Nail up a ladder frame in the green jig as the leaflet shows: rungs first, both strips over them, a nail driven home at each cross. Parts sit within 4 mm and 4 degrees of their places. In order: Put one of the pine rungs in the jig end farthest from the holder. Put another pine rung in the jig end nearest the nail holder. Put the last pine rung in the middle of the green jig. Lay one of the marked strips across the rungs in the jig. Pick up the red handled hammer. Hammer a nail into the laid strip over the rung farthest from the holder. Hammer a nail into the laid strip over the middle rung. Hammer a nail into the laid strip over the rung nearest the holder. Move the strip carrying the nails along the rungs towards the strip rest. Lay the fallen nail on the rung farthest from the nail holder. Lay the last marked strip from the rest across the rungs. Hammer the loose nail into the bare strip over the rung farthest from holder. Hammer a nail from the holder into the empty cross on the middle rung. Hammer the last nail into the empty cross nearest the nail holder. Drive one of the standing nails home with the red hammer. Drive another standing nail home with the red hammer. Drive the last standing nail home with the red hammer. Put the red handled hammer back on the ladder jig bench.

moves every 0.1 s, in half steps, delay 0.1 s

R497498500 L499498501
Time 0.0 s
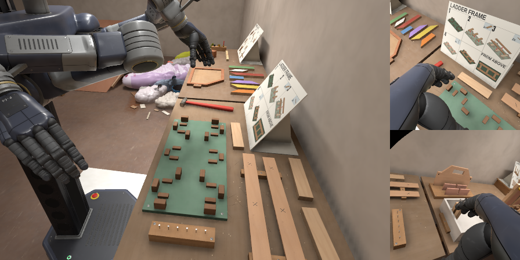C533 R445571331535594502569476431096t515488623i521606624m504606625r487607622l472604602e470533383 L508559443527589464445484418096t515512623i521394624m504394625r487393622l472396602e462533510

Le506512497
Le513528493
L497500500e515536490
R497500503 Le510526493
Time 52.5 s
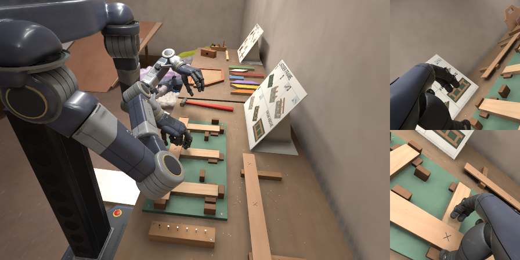C533 R485628421502600508600499491058t515511624i524582625m506586626r490541566l479539560e482599349 L504604489541580456445560558057t515489624i524417626m506417626r490460566l478461559e435619477

R503436500m500497499e576396525 L520468514500476500500
R521442507500492494500e571380515 L523464516500474500500
R547452517497480489500e551398496 L527460518501470499500e511500500
R566464521495472485500e531428482 L523464514501472499500e516502498
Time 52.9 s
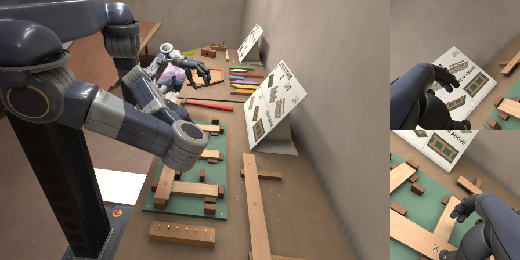C533 R489615423505600508600496496056t515511624i524582625m506582625r490540566l479539560e496580353 L510597493549580465434560546057t515489624i524417626m506417626r490460566l478461559e436618477

R574474524495470482500e519446474 L516472510499480499500
R576480525495470482500 L509482505500488497500
R574482527497468480500 L501492501501494499500
R574484527497468480500e502484469
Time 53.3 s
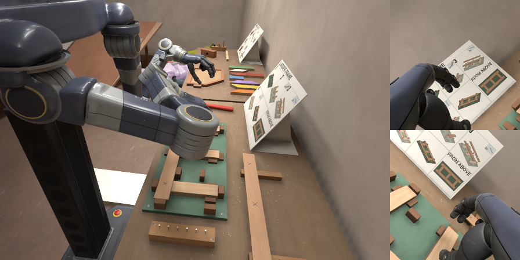C533 R506609429516599505597483519056t515511624i524582625m506582625r490540566l479539560e501567349 L514592496554580472429560536057t515489624i524417626m506417626r490460566l478461559e438619477

R577484527495468479500e502484472
R577484527495468479500e504478473
R576484525497470480500e502478477
R573482525497470480500e502476480
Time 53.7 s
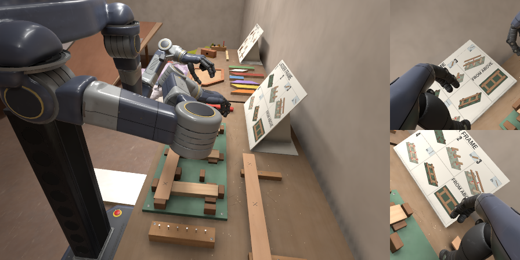C533 R524606435529596506586471542056t515511624i524582625m506582625r490540566l479539560e502562343 L514592496554580473429560536057t515489624i524417626m506417626r490460566l478461559e438619477

R570484522497470480500e501480482
R560488518498474484500e500490486
R543492513500482489500e500494492
R524494507501490493500
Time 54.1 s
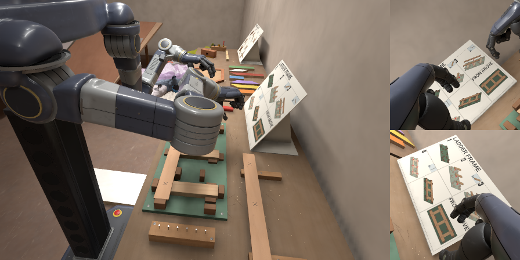C533 R539603440539592510572463559056t515511624i524582625m506582625r490540566l479539560e502557340 L514592496554580473429560536057t515489624i524417626m506417626r490460566l478461559e438619477

hold
hold
hold
hold
hold
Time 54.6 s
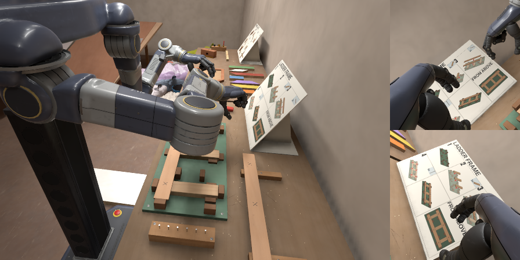C533 R541602440540591512569461561056t515511624i524582625m506582625r490540566l479539560e502556339 L514592496554580473429560536057t515489624i524417626m506417626r490460566l478461559e438619477

L497500497
R497500497
hold
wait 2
B500501504
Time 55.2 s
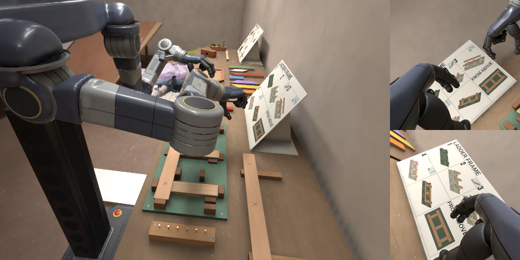C533 R541602440540591512569461561056t515511624i524582625m506582625r490540566l479539560e502557339 L514592496554580473429560536057t515489624i524417626m506417626r490460566l478461559e438619477

B500503513
L499498499 B501506526
B501509539
B500511550
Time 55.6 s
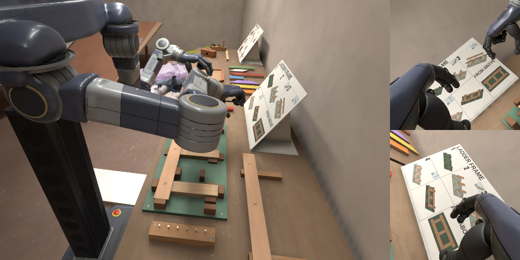C533 R540602446540591514567461564056t515511624i524582625m506582625r490540566l479539560e505557344 L510592500555580475427560533057t515489624i524417626m506417626r490460566l478461559e435619479

R499498501499500499500 B500513559
B501515566
B501516571
R499500499 B500516574
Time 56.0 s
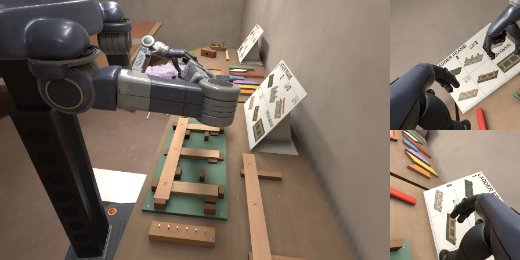C533 R531602474537591520554461575056t515511624i524582625m506582625r490540566l479539560e515556367 L492592522558580485423560520057t515489624i524417626m506417626r490460566l478461559e422619487

B500516574
B501516570
B501515565
B501513558
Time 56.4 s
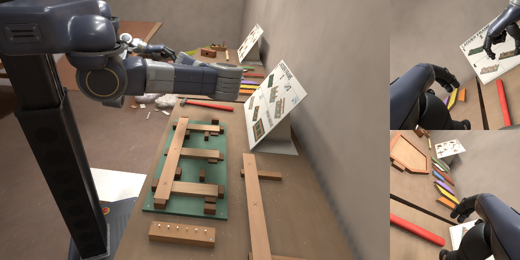C533 R513602506532591528536461585056t515511624i524582625m506582625r490540566l479539560e521556398 L464592544560580498420560502057t515489624i524417626m506417626r490460566l478461559e404619494

B500510549
B500508538
B500506525
B501503512
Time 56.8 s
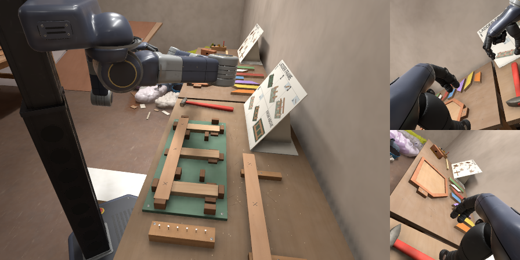C533 R497602525527591532523461589056t515511624i524582625m506582625r490540566l479539560e522556419 L443592555560580507421560490057t515489624i524417626m506417626r490460566l478461559e391619497

hold
hold
hold
hold
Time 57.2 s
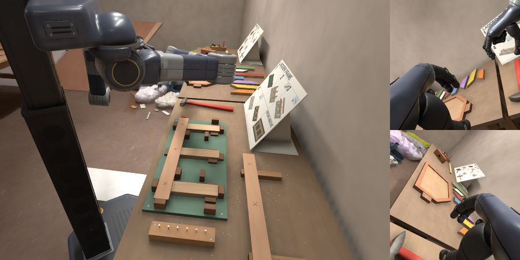C533 R495602527526591533521461590056t515511624i524582625m506582625r490540566l479539560e521556422 L440592556560580509421560488057t515489624i524417626m506417626r490460566l478461559e389619497

hold
hold
hold
hold
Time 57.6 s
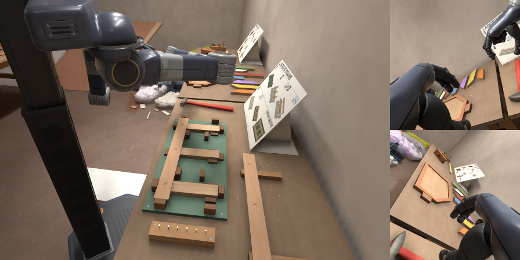C533 R494602527526591533521461590056t515511624i524582625m506582625r490540566l479539560e521556422 L440592556560580509421560488057t515489624i524417626m506417626r490460566l478461559e389619497

R500512500496500504500t500505500i500495500m500495500
R499526504488500510500
R500538508482500513500t500505500i500495500m500495500
R500546511479500516500t499500500i500499500m501500500
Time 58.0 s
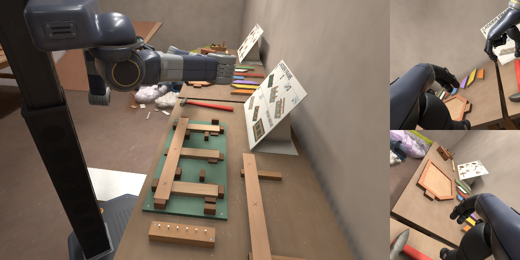C533 R494606528523593529522466592049t515514624i524578625m506578625r490540566l479539560e521557423 L440592556560580509421560488057t515489624i524417626m506417626r490460566l478461559e389619497

R500552511476500519500t500505500i500497500m500498500r500500499l500500499e485502524
R500552511476500519500t500502500i500499500r500501500l501500500e484500526
R502548510479500516500t500504500i500497500m500498500l501500500e484504523
R500544508481500515500t500501500i500500499r500500501l500500501
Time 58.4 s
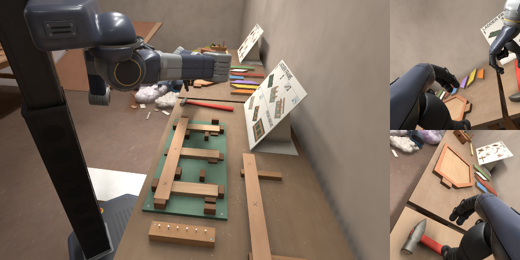C533 R494617530510599512525486596043t515518624i524575625m506576625r490540565l479539559e518557429 L440592556560580509421560488057t515489624i524417626m506417626r490460566l478461559e389619497

R500532506486500512500t500499500i500501500
R500520503492500509500t500499500i500501500
R500508500
hold
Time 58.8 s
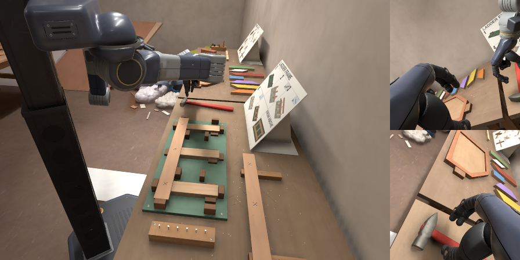C533 R494625532500600500526499597042t515518624i524576625m506575625r490540566l479539560e514560433 L440592556560580509421560488057t515489624i524417626m506417626r490460566l478461559e389619497

R497498497500500500500
hold
R500502497
R506518500
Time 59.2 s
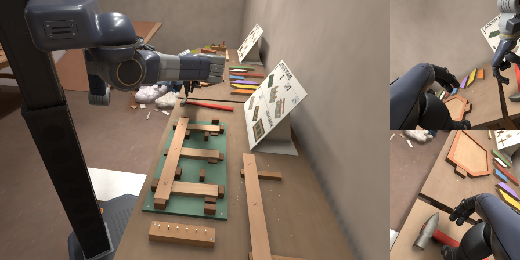C533 R494625532500600500526500597042t515518624i524575625m506575625r490540566l479539560e514560433 L440592556560580509421560488057t515489624i524417626m506417626r490460566l478461559e389619497

R509536503
R509544503
R507542504e488518510
R504534501
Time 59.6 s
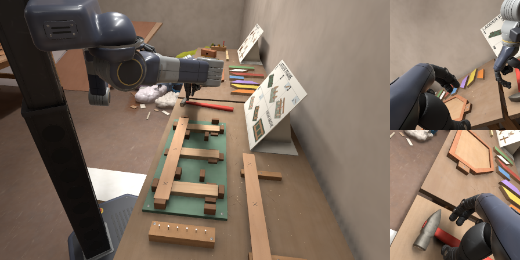C533 R495632533500600500526500597042t515518624i524575625m506575625r490540566l479539560e513564433 L440592556560580509421560488057t515489624i524417626m506417626r490460566l478461559e389619497

R503526497
R500522497
R500518497
hold
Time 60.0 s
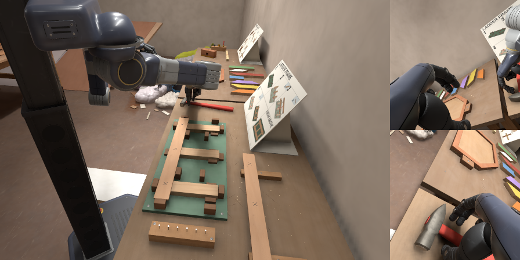C533 R496639533500600500526500597042t515518624i524575625m506575625r490540566l479539560e511567434 L440592556560580509421560488057t515489624i524417626m506417626r490460566l478461559e389619497

hold
R499498499
hold
Rt500504500i500496500m500497500
Rt500505500i500495500m500496500
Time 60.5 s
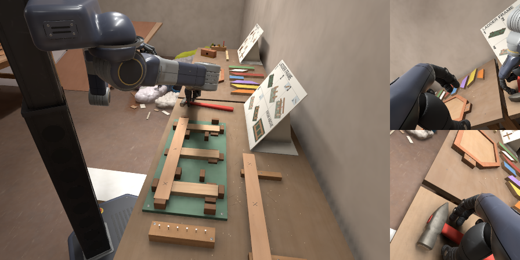C533 R496641533500600500526500597042t515518624i524575625m506575625r490540566l479539560e511568434 L440592556560580509421560488057t515489624i524417626m506417626r490460566l478461559e389619497

Rt500505500i500495500m500496500
Rt500504500i500495500m500496500
Rt500504500i500495500m500496500
Rt500504500i500495500m500496500
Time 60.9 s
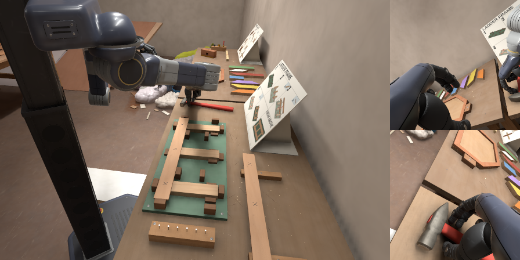C533 R496641533500600500526500597030t515524624i524568625m506570625r490540566l479539560e511568434 L440592556560580509421560488057t515489624i524417626m506417626r490460566l478461559e389619497

Rt500505500i500495500m500496500
Rt500505500i500495500m500496500
Rt500505500i500495500m500496500
Rt500504500i500495500m500496500
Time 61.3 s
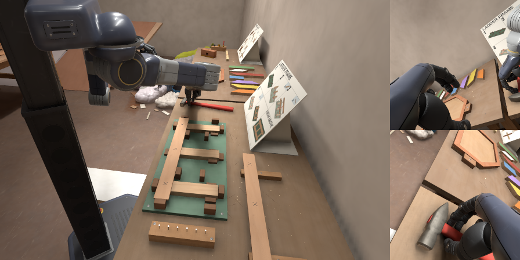C533 R496641533500600500526500597019t515530625i524562625m506564625r490540566l479539560e511568434 L440592556560580509421560488057t515489624i524417626m506417626r490460566l478461559e389619497

Rt500500499i500500499m500496501
Ri500500499m500496500
Rt500506499i499496499m500499499r500500499l500500499
Rt501512498i499493499m500498498r500500498l500500498
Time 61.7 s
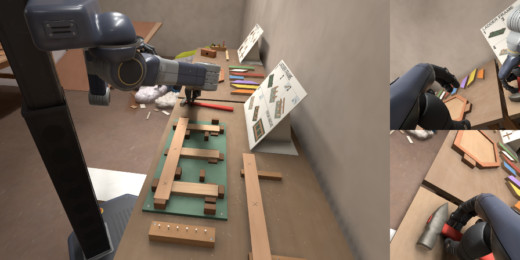C533 R496641533500600500526500597017t515529624i524562625m506561626r490540566l479539560e511568434 L440592556560580509421560488057t515489624i524417626m506417626r490460566l478461559e389619497

Rt501516496i499491498m500495497r500500497l501500497
Rt501516495m500494497r500500497
Ri498491497r500500497l501501497
Rr500500497
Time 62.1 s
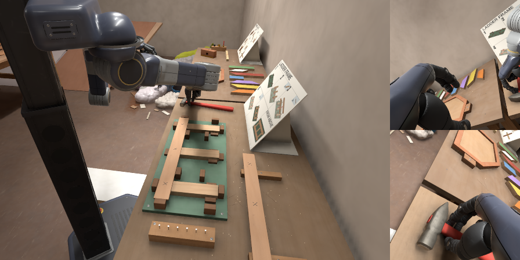C533 R496641533500600500526500597014t515532624i524561626m507561625r490540563l479539557e511568434 L440592556560580509421560488057t515489624i524417626m506417626r490460566l478461559e389619497

Rr500500497l500500498
Rr500500497l500500498
hold
Rr500501497l500501498
hold
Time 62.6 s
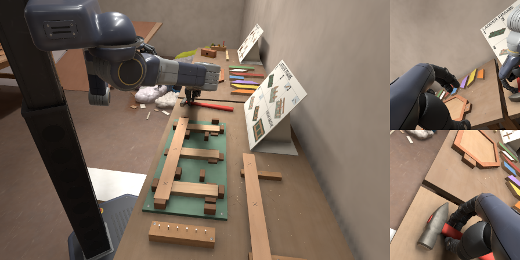C533 R496641533500600500526500597014t515532624i524561626m507561625r491540559l479540554e511568434 L440592556560580509421560488057t515489624i524417626m506417626r490460566l478461559e389619497

R500496497
Rr499501499l500501499
hold
hold
R499476499r500502499l500501499
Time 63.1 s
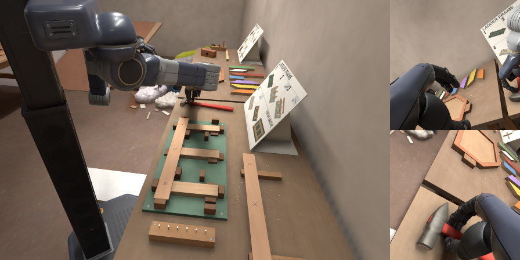C533 R496641533500600500526500597014t515532624i524561626m507561625r490542557l478541552e511568434 L440592556560580509421560488057t515489624i524417626m506417626r490460566l478461559e389619497

R499456499
R499444499
R498440496e511464500
R497430494
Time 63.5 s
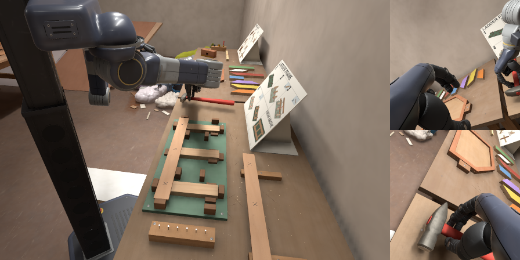C533 R496632533500600500526500597014t515532624i524561626m507562625r490543556l478542551e512565434 L440592556560580509421560488057t515489624i524417626m506417626r490460566l478461559e389619497

R496422493
R493412487
R491404483e514450491
R491404483499500499500e508448497
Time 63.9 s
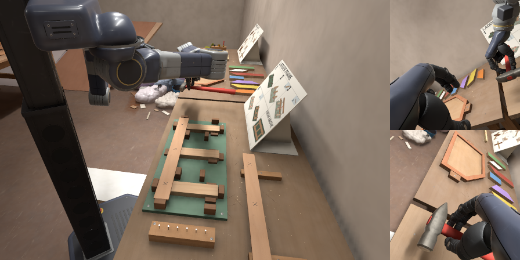C533 R495614532500600500526500597014t515532624i524560626m507562625r490543556l478542551e515556432 L440592556560580509421560488057t515489624i524417626m506417626r490460566l478461559e389619497

R490412485t503515495m499493497e506452497
R493430487
R496452490
R496474493
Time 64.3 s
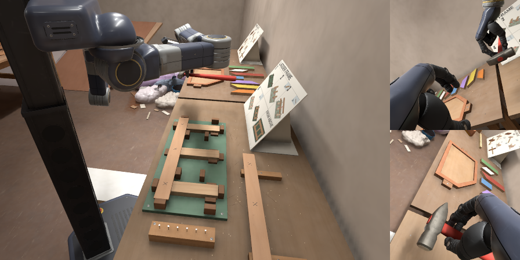C533 R494598529501600500526500597014t515532624i524561626m506561625r490543556l478542551e517546430 L440592556560580509421560488057t515489624i524417626m506417626r490460566l478461559e389619497

hold
hold
hold
hold
